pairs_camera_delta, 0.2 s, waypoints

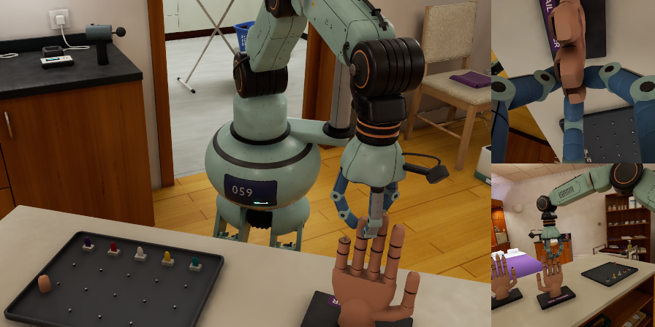R 184 93 779, 0 87 48, -87 24 -43, 15, tips 0 -15 146, 14 8 145, -13 8 144. Base. Camera 684, 1 -88 -48

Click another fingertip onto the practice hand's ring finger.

position x=+0 y=+0 z=+0 rotation rx=+0.4 ry=-0.1 rz=+0.1 grip=-15 thumb thumb_x=+0 thumb_y=+10 thumb_z=-5 index index_x=-13 index_y=-8 index_z=-7 middle middle_x=+12 middle_y=-7 middle_z=-7 | base forward=+0 left=+0 turn_left=+0.0
